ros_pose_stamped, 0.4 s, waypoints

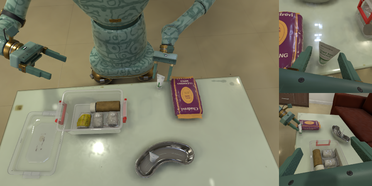R 514 -198 310, 29 89 -35, 91 -15 38, 110. L 435 206 81, 75 -24 -62, -31 -95 -2, 60. Camera 924 74 798, -50 2 -87, 7 100 -1
right_pose: {position: {x: 0.5141, y: -0.1980, z: 0.3096}, orientation: {x: -0.549, y: -0.611, z: -0.521, w: 0.234}}
right_gripper: {position: 0.1100}
left_pose: {position: {x: 0.4346, y: 0.2061, z: 0.0813}, orientation: {x: 0.888, y: -0.147, z: 0.431, w: 0.062}}
left_gripper: {position: 0.0599}

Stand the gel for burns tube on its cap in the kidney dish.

right_pose: {position: {x: 0.5141, y: -0.1981, z: 0.3096}, orientation: {x: -0.548, y: -0.610, z: -0.522, w: 0.234}}
left_pose: {position: {x: 0.4477, y: 0.2021, z: 0.0707}, orientation: {x: 0.887, y: -0.148, z: 0.432, w: 0.062}}
